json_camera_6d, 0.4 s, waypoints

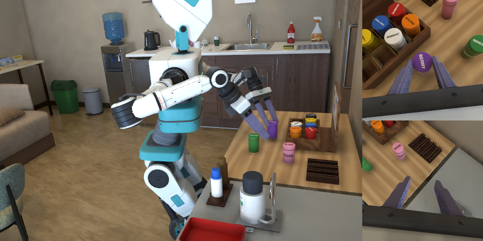R 274 39 1117, 63 68 39, 22 33 -92, 60. L 426 9 1519, 37 91 -17, -85 25 -47, 46. Base. Camera 1459, -8 -93 -35
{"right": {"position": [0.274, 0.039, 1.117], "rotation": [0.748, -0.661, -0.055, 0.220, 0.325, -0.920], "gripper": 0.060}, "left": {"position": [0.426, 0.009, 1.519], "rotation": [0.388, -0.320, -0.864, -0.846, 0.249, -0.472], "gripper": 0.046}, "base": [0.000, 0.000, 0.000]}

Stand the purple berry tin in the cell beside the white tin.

{"right": {"position": [0.274, 0.039, 1.117], "rotation": [0.748, -0.661, -0.055, 0.220, 0.325, -0.920], "gripper": 0.060}, "left": {"position": [0.464, -0.053, 1.544], "rotation": [0.341, -0.307, -0.888, -0.878, 0.232, -0.418], "gripper": 0.036}, "base": [0.000, 0.000, 0.000]}
